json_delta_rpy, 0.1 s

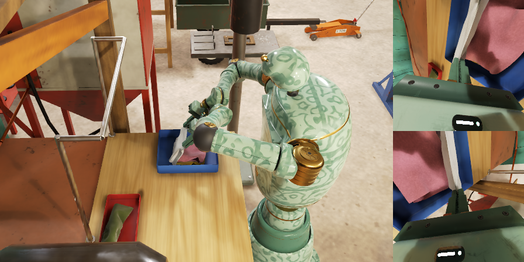R 438 -230 111, 67 0 -74, 74 1 67, 3. L 440 -103 115, 67 0 -74, -74 0 -67, 2. Base. Camera 403 1072 1235, 0 -75 -66, -100 1 0

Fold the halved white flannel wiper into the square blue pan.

{"right": {"position": {"x": -0.1, "y": -0.4, "z": 0.4}, "grip": 0.00}, "left": {"position": {"x": 0.3, "y": -0.4, "z": 0.0}, "grip": 0.00}}
